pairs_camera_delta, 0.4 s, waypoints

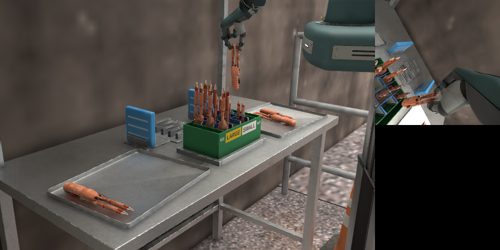R 158 -262 1357, 18 81 56, -81 -20 55, 11, tips 16 28 124, 15 66 125, 7 44 65. Base. Camera 522, 0 -95 -32

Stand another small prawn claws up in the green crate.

position x=+0 y=+3 z=-14 rotation rx=-0.1 ry=-1.2 rz=-0.7 grip=-11 thumb thumb_x=+0 thumb_y=+3 thumb_z=-1 index index_x=+0 index_y=-4 index_z=-1 middle middle_x=+0 middle_y=+0 middle_z=+2 | base forward=+0 left=+0 turn_left=+0.0
